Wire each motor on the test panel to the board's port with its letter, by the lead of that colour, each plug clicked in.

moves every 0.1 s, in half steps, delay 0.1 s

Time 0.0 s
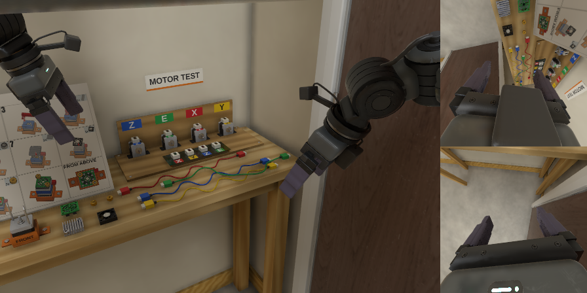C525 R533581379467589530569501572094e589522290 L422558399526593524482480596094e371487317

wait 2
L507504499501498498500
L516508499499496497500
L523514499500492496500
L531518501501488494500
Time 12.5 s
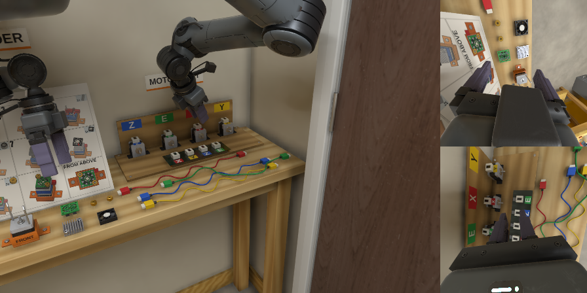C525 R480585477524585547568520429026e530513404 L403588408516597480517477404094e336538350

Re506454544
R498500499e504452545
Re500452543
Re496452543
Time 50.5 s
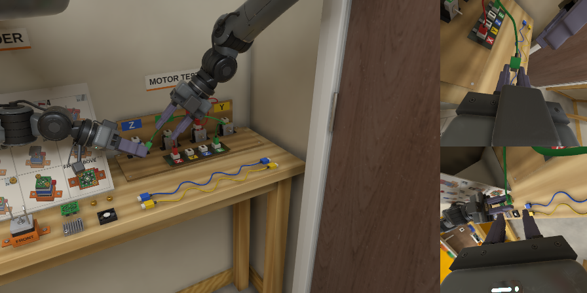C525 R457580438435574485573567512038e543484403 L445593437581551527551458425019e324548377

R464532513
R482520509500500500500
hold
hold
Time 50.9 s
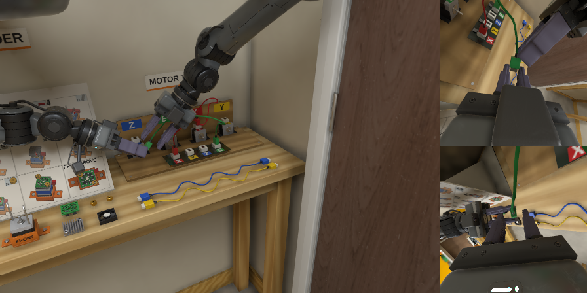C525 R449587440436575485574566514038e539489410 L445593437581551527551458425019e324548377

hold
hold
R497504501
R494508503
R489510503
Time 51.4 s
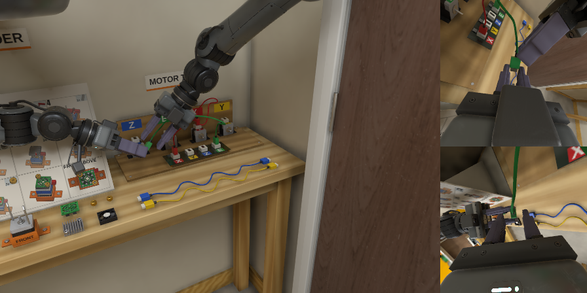C525 R449587440436576485574565514038e539489410 L445593437582551527551458425019e324548377

R491508504
R496504503
hold
R500500500500500500462
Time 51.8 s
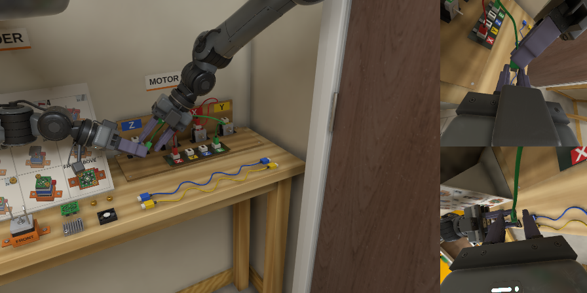C525 R447589441436575485574566514038e538491412 L445593437581551527551458425019e324548377

hold
hold
hold
hold
hold
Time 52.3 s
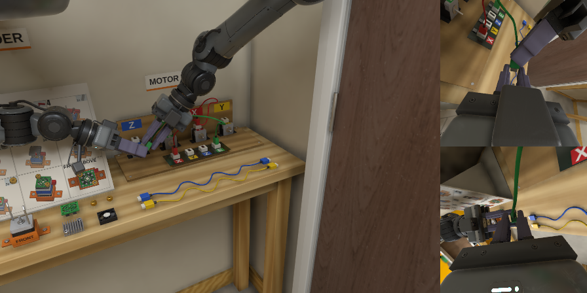C525 R447589441436576485574565514012e538491412 L445593437582551527551458425019e324548377

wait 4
L500500500500500500510
L500500500500500500508
hold
hold
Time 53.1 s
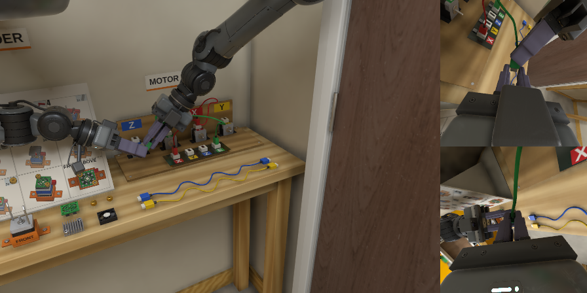C525 R447589441436576485574565514011e538491412 L445593437582551527551458425019e324547377

hold
hold
R505492507501500498500 L488494496
R512476520503502499500 L469480491
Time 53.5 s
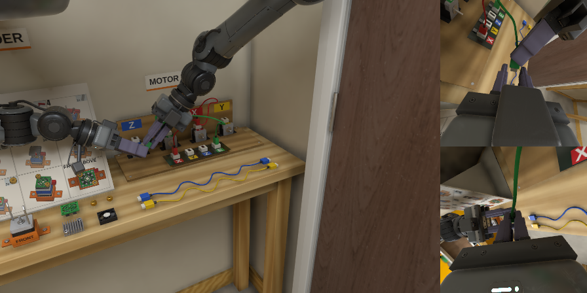C525 R447589441436575485574566514011e538491412 L445593437582551527551458425027e324548377

R504468522506508497500 L465478480501502507500
R487468507512516490500 L477486470501506521500
R473470500518520487500 L495496466498510530500
R468474501520522483500 L509506466498510535500
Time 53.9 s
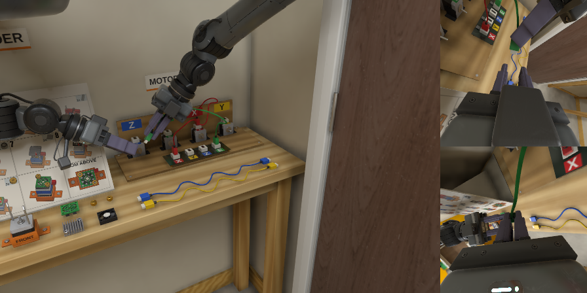C525 R447583444439579493578562512011e540488409 L439589433578557525552462423027e319545374

R470480509522518480500e496498512 L516514470498510535500
R473484517525514479500 L517518468498512535500
R478490529525508479500 L516522470499512536500
R484498539524502476500 L517524468498510535500
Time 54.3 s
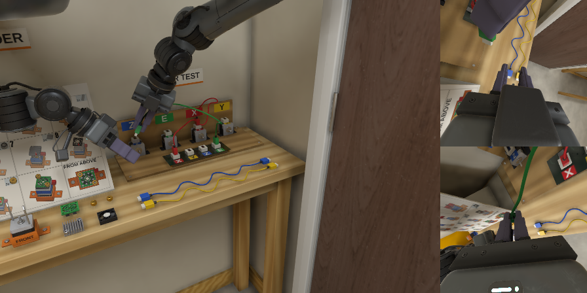C525 R441578446451586515587548510011e539488411 L442592426562576518554475419027e326548376

R490506549524498476500 L517526468498510535500
R495512556524492476500 L514530469498512538500
R500518561523486478500 L513534471498512535500
R505522564522482480500 L514536473499510533500
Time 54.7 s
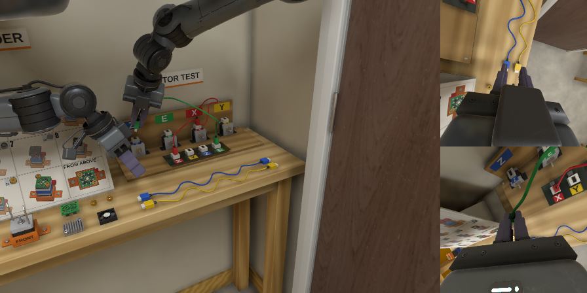C525 R438579456466589530594529519011e532491421 L445598418540591513552489415027e336551390

R510526564521480482500e479502527 L511532474498508530500
R513526566522480484500 L509522482498506521500
R516530569521478486500 L504514488498504512500
R518538568518478487500 L501506494499502506500
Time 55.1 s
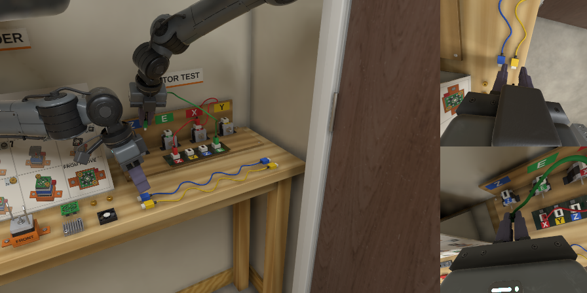C525 R440585471474587541593511536011e527492427 L448605413521597510547499412027e347552399

R528538567514484490500
R544534563
R550526551503498499500
R543512534
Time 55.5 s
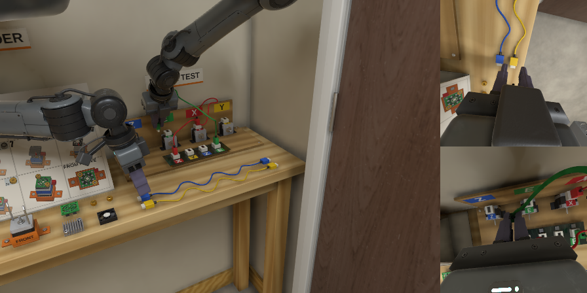C525 R447593486475585546588500547011e525494429 L448606412518598510547500412027e349552400

R528502519
R511498508
hold
R500500500
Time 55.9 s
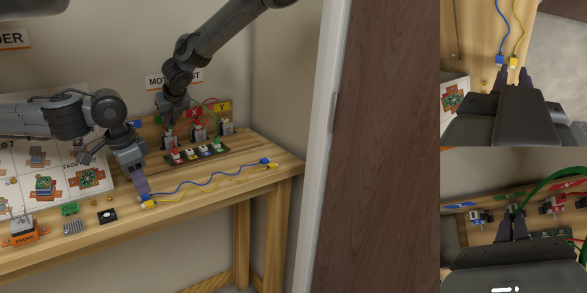C525 R453594491475585547588500548011e527493427 L448605412518598510547500412027e349552400

hold
hold
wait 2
R495506504e493498510
R491510513
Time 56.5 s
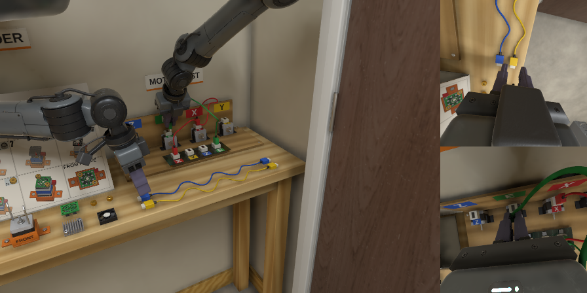C525 R453594491475585547588500548011e527493427 L448605412518598510547500412027e349552400

R487508525
R486504527 L500500500
R488502519
R495504509
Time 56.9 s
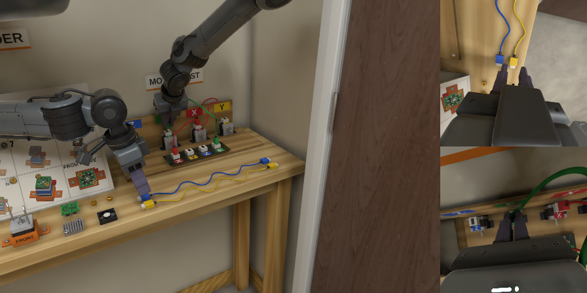C525 R451596495475585547588500548011e523494431 L448605412518598510547500412027e349552400

R499508502
R500510500
R498506495
R498504490
